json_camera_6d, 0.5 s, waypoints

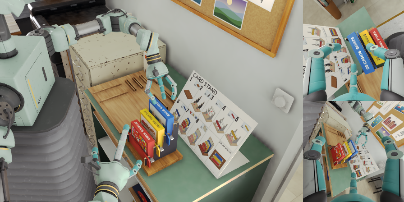R -96 144 839, 10 -55 83, 97 -14 -21, 142, tips 0 -82 147, 71 41 147, -71 41 147. L 50 -13 1150, 25 95 16, -87 30 -40, 71, tips 0 44 147, 38 -22 146, -38 -21 146. Base. Camera 1017, 1 -77 -64
{"right": {"position": [-0.096, 0.144, 0.839], "rotation": [-0.234, -0.823, -0.518, 0.967, -0.140, -0.214], "gripper": 0.142, "thumb": [0.000, -0.082, 0.147], "index": [0.071, 0.041, 0.147], "middle": [-0.071, 0.041, 0.147]}, "left": {"position": [0.050, -0.013, 1.150], "rotation": [0.428, 0.041, -0.903, -0.869, 0.296, -0.398], "gripper": 0.071, "thumb": [0.000, 0.044, 0.147], "index": [0.038, -0.022, 0.146], "middle": [-0.038, -0.021, 0.146]}, "base": [0.000, 0.000, 0.000]}

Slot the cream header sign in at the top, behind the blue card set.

{"right": {"position": [-0.096, 0.144, 0.839], "rotation": [-0.235, -0.823, -0.517, 0.966, -0.141, -0.215], "gripper": 0.142, "thumb": [0.000, -0.082, 0.147], "index": [0.071, 0.041, 0.147], "middle": [-0.071, 0.041, 0.147]}, "left": {"position": [0.048, -0.034, 1.155], "rotation": [0.426, 0.042, -0.904, -0.869, 0.297, -0.396], "gripper": 0.049, "thumb": [0.000, 0.031, 0.147], "index": [0.027, -0.015, 0.146], "middle": [-0.027, -0.016, 0.146]}, "base": [0.000, 0.000, 0.000]}
